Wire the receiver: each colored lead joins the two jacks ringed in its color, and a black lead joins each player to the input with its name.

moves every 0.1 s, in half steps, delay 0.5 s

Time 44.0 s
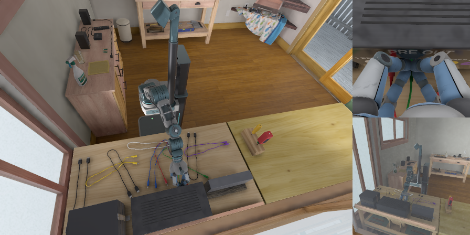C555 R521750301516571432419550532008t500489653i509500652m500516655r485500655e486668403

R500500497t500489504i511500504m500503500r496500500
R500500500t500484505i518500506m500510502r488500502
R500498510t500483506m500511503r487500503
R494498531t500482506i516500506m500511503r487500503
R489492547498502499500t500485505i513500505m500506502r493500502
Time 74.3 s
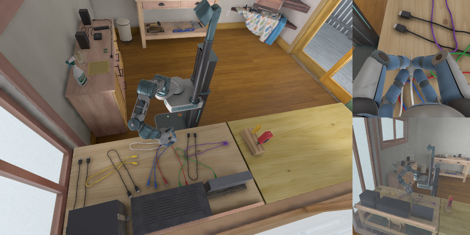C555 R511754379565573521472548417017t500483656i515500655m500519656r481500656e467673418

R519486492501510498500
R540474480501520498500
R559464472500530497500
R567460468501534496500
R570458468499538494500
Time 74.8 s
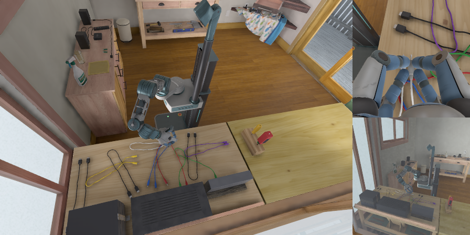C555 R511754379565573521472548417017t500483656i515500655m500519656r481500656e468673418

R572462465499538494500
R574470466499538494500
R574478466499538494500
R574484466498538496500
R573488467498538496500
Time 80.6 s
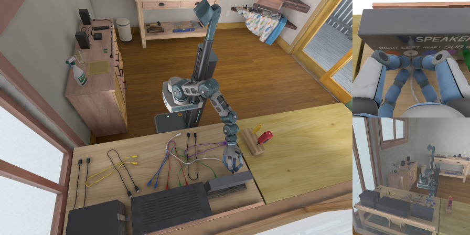C555 R605750326515569429421551533017t500483656i515500655m500519656r481500656e559669421

hold
hold
hold
hold
hold
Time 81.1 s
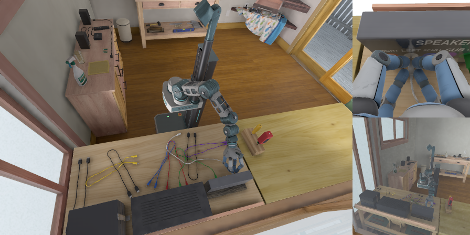C555 R606750325515569429421551533017t500483656i515500655m500519656r481500656e559670421

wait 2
R500500497t500502499i497500498m500492497r508500497
R501500496t500509495i486500492m500482490r518500490
R500500493t500516490i475500484m500471482r529500482
R501500488t500516490i476500483m500469479r532500479
R500500487t500511493i484500488m500472482r528500482
R500500487t500504498i493500495m500481489r519500489
R499500484t500498501i502500501m500489495r511500495
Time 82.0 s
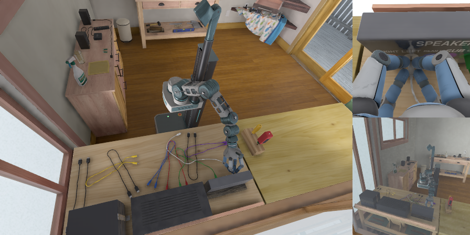C555 R606750325515569429421551533013t500486654i512500653m500518656r482500656e559670421

R498500483t500492503i510500504m500498499r502500499
R498500483t500491504i512500505m500500501r500500501
R498502483i509500504m500499500r501500500
Rt500505498i493500496m500486493r514500493
Rt500513493i477500486m500473484r527500484
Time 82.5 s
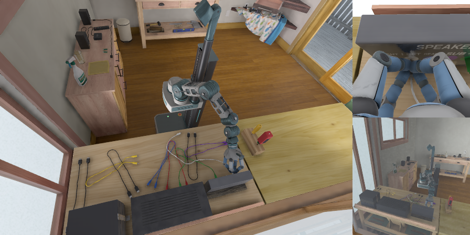C555 R606750323515569430420551533009t500489652i507500650m500517655r483500655e559671420

Rt500517489i472500481m500468478r532500478
Rt500513492i479500486m500470480r531500480
Ri483500488r530500480
hold
Rt500512493i483500488
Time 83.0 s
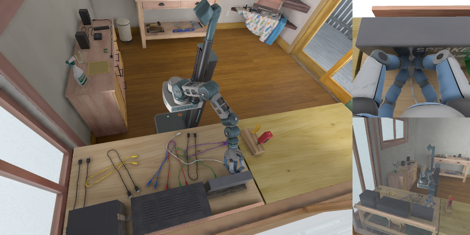C555 R606750322515569430420551533013t500485654i513500653m500518656r482500655e559672419

hold
Rt500511494i484500489r529500481
R498502493t500504497i492500494m500479487r521500487
R497500498t500492502i508500503m500496497r504500497
R498500499t500483505i520500507m500509502r491500502
R496500505t500484506i521500508m500510503r490500503
R492498524t500485506i516500506m500511503r490500503
R488492542498498499500t500487505i510500504r491500503
R490480553496496499500m500502501r497500501
R489466554493498500500t500501500i501500500m500499500r501500500
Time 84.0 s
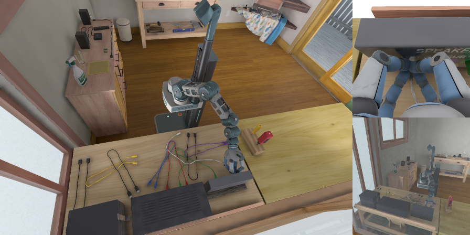C555 R606750322515569429421551533013t500485653i509500650m500518655r482500655e559672419

R488462549493500500500t500503499i499500500
R488464542494500498500t500504499
R492478527
R497492510i499500500
Rt500501500
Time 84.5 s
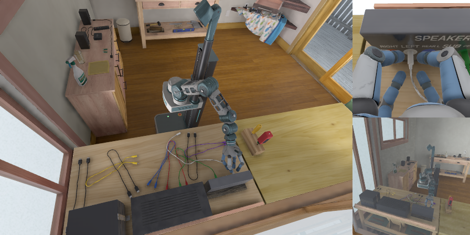C555 R604747331517567428420553530040t500469659i528500658m500528658r472500658e556664426

hold
hold
R472500504500502500500t500499500i502500500m500501500r498500500
R442500506
R413500509500502500500
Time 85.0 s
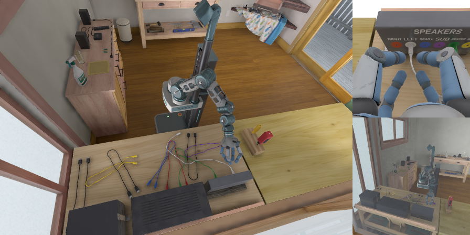C555 R602741338518564425421554528035t500473658i527500658m500527658r473500658e553659431

R399502511502502501500t500499500
R393504512502504501500
R393502512
R393502512500504500500
R393502512
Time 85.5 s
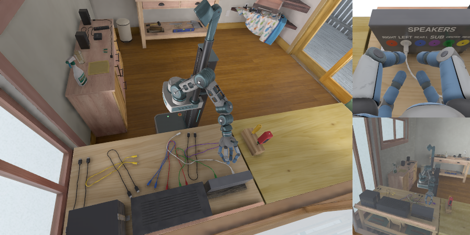C555 R597741338517564425421554529035t500473658i528500658m500527658r472500658e549658431

R393502512502504501500
R390502512503504500500
R392502510503504500500
R396504511
R413502509500502500500
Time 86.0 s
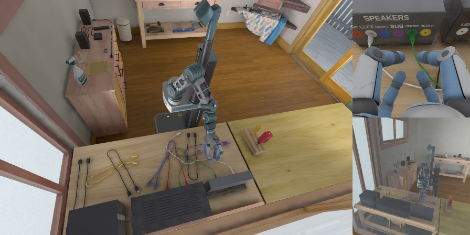C555 R567742342515564425422554531037t500472658i528500658m500528658r472500658e529651435

R434502507500502500500
R464500505
hold
hold
hold
